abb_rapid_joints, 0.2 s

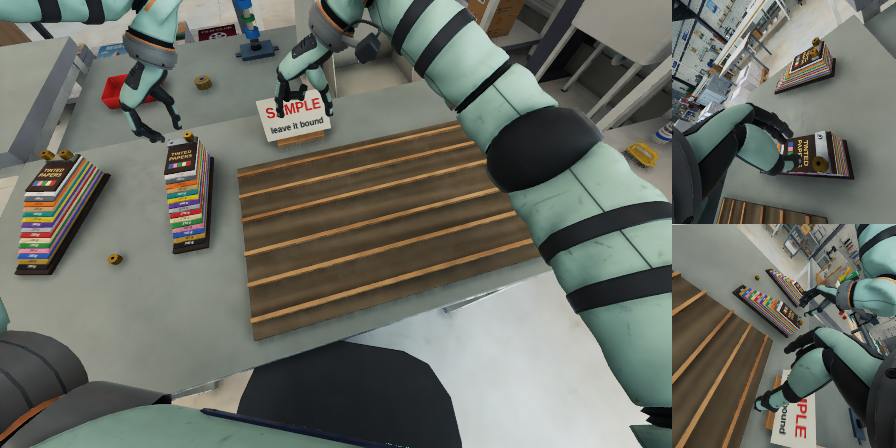R joints 98 11 -39 54 -125 103 107, 545 132 152, 0 0 -100, -16 99 0, 50, tips 13 -3 104, 12 82 105, 5 36 62. L joints 125 69 -124 81 -116 135 -64, 503 395 124, 0 -1 -100, 81 -58 1, 25, tips 12 -20 104, 20 -58 106, 5 -57 105. Torso joints 177. Base. Head 9 49. Camera 178 13 424, 48 10 -87, 15 -99 -3
T_ROB_R: MoveAbsJ [97.7,10.9,-39.1,53.9,-124.5,102.6,107.2], vmax, fine, tool0;
T_ROB_R: g_MoveTo 49.8;
T_ROB_R: Set_thumb [12.8,-3.3,104.5];
T_ROB_R: Set_index [12.4,81.9,105.3];
T_ROB_R: Set_middle [5.3,36.2,62.3];
T_ROB_L: MoveAbsJ [124.7,68.6,-123.6,80.5,-115.9,135.2,-63.7], vmax, fine, tool0;
T_ROB_L: g_MoveTo 24.6;
T_ROB_L: Set_thumb [12.1,-20.3,103.9];
T_ROB_L: Set_index [19.7,-57.5,105.6];
T_ROB_L: Set_middle [4.8,-57.5,105.1];
Set_torso [176.6];
Set_base [0.0,0.0,0.0];
Set_head [8.6,48.7];

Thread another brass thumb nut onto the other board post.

T_ROB_R: MoveAbsJ [97.7,10.8,-39.1,54.0,-124.5,102.6,107.3], vmax, fine, tool0;
T_ROB_R: g_MoveTo 49.7;
T_ROB_R: Set_thumb [12.0,-2.7,104.5];
T_ROB_R: Set_index [12.4,81.5,105.3];
T_ROB_R: Set_middle [5.3,36.7,61.8];
T_ROB_L: MoveAbsJ [123.3,73.4,-122.1,78.8,-111.1,141.9,-50.6], vmax, fine, tool0;
T_ROB_L: g_MoveTo 25.3;
T_ROB_L: Set_thumb [12.7,-20.2,104.4];
T_ROB_L: Set_index [19.7,-57.7,105.6];
T_ROB_L: Set_middle [4.8,-58.1,105.1];
Set_base [0.0,-0.1,0.0];
